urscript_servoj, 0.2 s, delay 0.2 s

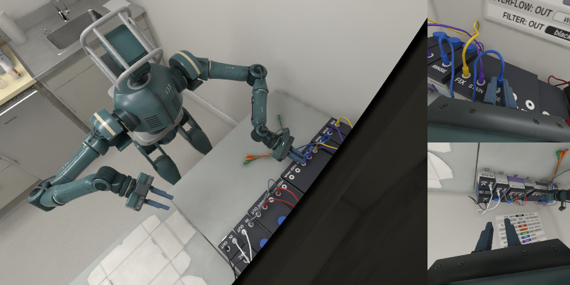R joints 82 82 -61 131 -97 56 -156, 455 -239 321, 70 41 -58, -50 87 1, 25. L joints 67 45 -83 96 7 -66 -93, 650 265 131, 88 24 -42, 27 -96 0, 11. Torso joints 336. Base. Camera 842 -210 1039, -50 27 -82, 69 70 -19
servoj([1.4286, 1.4257, -1.0616, 2.2828, -1.6934, 0.9708, -2.7145]) # right
rq_move(196) # right
servoj([1.1767, 0.7819, -1.4539, 1.6732, 0.1179, -1.1484, -1.6174]) # left
rq_move(230) # left
set_torso([0.336])
set_base([0.000, 0.000, 0.0000])

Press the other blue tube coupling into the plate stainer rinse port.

servoj([1.4283, 1.4211, -1.0627, 2.2796, -1.6958, 0.9725, -2.7140]) # right
servoj([1.1495, 0.7704, -1.4618, 1.6442, 0.1126, -1.1269, -1.6051]) # left
rq_move(254) # left
